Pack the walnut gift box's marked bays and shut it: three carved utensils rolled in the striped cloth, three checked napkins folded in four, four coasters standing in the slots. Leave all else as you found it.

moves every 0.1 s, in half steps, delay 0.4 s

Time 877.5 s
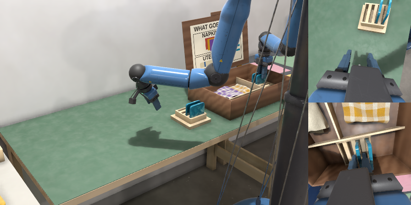C526 R661703760500600500442500582017e666633681 L504689639529584545561520423050e565635597

R454448461
R439462448
R430480441
R427494438
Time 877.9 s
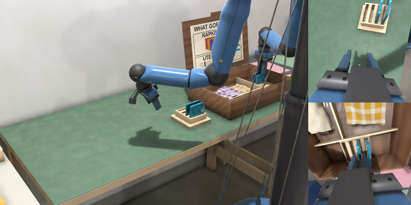C526 R659695758500600500442500582017e666634679 L504689639529584545561520423050e565635597

R427500438
R427500440
R427498440
R427498440
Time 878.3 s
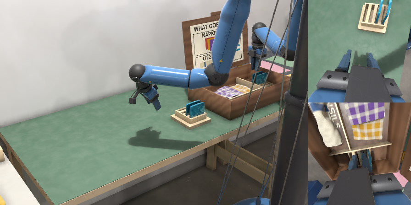C526 R645687747501600501442500582017e664635670 L504689639529584545561520423050e565635597

R427500438
R427500438
R427498440
R427498440
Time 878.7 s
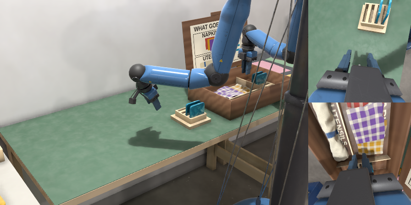C526 R629687733501600500442500582017e664636663 L504689639529584545561520423050e565635597

R427500438
R430500436
R430500435
R431502433
